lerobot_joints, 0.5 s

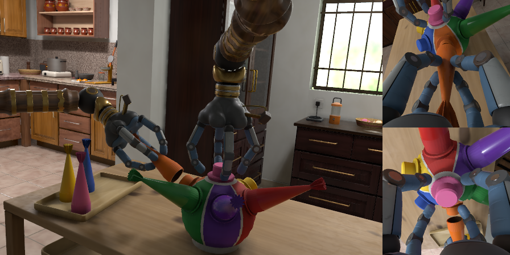R joints 13 68 -99 75 71 -76 -91, 694 56 202, 0 0 -100, -92 39 0, 81, tips 0 -50 179, 50 0 179, 0 50 179, -49 0 179. L joints -60 -25 63 103 79 -62 44, 583 221 190, 49 -73 -47, -64 -67 38, 30, tips 0 25 178, 24 0 179, -1 -25 178, -25 0 179. Torso joints 592. Camera 227 -653 466, 46 87 -19, 89 -46 6
{"right_j1.pos": 12.9, "right_j2.pos": 68.3, "right_j3.pos": -99.0, "right_j4.pos": 74.8, "right_j5.pos": 70.7, "right_j6.pos": -76.2, "right_j7.pos": -90.9, "right_grip.pos": 41, "right_thumb_x.pos": 0.0, "right_thumb_y.pos": -50.2, "right_thumb_z.pos": 179.1, "right_index_x.pos": 50.4, "right_index_y.pos": -0.2, "right_index_z.pos": 178.8, "right_middle_x.pos": 0.1, "right_middle_y.pos": 50.2, "right_middle_z.pos": 178.7, "right_ring_x.pos": -48.8, "right_ring_y.pos": 0.0, "right_ring_z.pos": 179.2, "left_j1.pos": -59.7, "left_j2.pos": -24.6, "left_j3.pos": 63.1, "left_j4.pos": 103.0, "left_j5.pos": 78.6, "left_j6.pos": -61.7, "left_j7.pos": 43.7, "left_grip.pos": 16, "left_thumb_x.pos": 0.0, "left_thumb_y.pos": 24.6, "left_thumb_z.pos": 177.7, "left_index_x.pos": 24.1, "left_index_y.pos": -0.1, "left_index_z.pos": 179.0, "left_middle_x.pos": -0.6, "left_middle_y.pos": -25.3, "left_middle_z.pos": 178.5, "left_ring_x.pos": -25.1, "left_ring_y.pos": 0.4, "left_ring_z.pos": 178.8, "t1.pos": 592.0}

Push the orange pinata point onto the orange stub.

{"right_j1.pos": 12.8, "right_j2.pos": 67.4, "right_j3.pos": -99.2, "right_j4.pos": 73.7, "right_j5.pos": 70.1, "right_j6.pos": -75.5, "right_j7.pos": -91.5, "right_grip.pos": 41, "right_thumb_x.pos": 0.0, "right_thumb_y.pos": -49.5, "right_thumb_z.pos": 179.2, "right_index_x.pos": 49.4, "right_index_y.pos": -0.2, "right_index_z.pos": 178.5, "right_middle_x.pos": 0.1, "right_middle_y.pos": 50.0, "right_middle_z.pos": 178.5, "right_ring_x.pos": -49.5, "right_ring_y.pos": -0.1, "right_ring_z.pos": 178.2, "left_j1.pos": -59.3, "left_j2.pos": -24.2, "left_j3.pos": 62.1, "left_j4.pos": 103.2, "left_j5.pos": 77.8, "left_j6.pos": -60.8, "left_j7.pos": 44.4, "left_grip.pos": 8, "left_thumb_x.pos": 0.0, "left_thumb_y.pos": 13.4, "left_thumb_z.pos": 171.6, "left_index_x.pos": 3.3, "left_index_y.pos": -0.2, "left_index_z.pos": 168.2, "left_middle_x.pos": -0.1, "left_middle_y.pos": -6.5, "left_middle_z.pos": 168.1, "left_ring_x.pos": -5.1, "left_ring_y.pos": -1.6, "left_ring_z.pos": 168.8, "t1.pos": 592.0}
